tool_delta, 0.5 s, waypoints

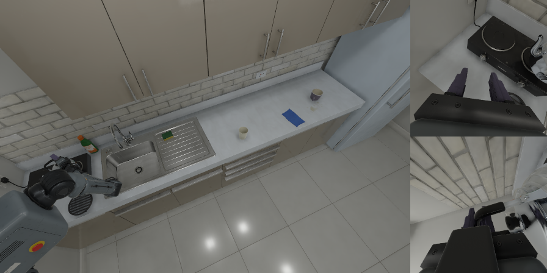R -1147 1078 648, -85 -8 52, -16 98 -11, 16. L -1236 1178 329, -54 72 44, 64 0 77, 50. Base. Camera 1394, -5 81 58, 100 7 0

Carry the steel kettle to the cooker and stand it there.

R523528543500499501484 L501500500 B500500500
